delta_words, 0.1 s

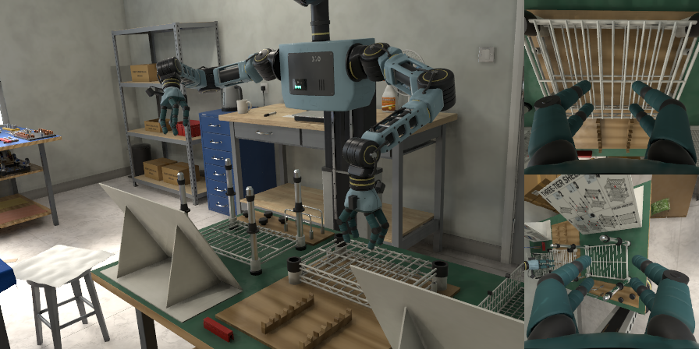R -302 251 1589, 9 82 -57, -61 50 62, 53, tips 19 -35 131, 19 35 131, -19 35 131, -19 -35 131. L 219 493 1137, 1 100 0, 70 0 -72, 54, tips 18 35 131, 19 -35 131, -19 -35 131, -19 35 131. Base. Camera 627, -2 26 96, 100 7 0

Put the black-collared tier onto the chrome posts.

R right 0 tipaway 0t500500500i500500500r500500500 L down 7 open 1t500500500i500500500m500500500r500500500 B500500500
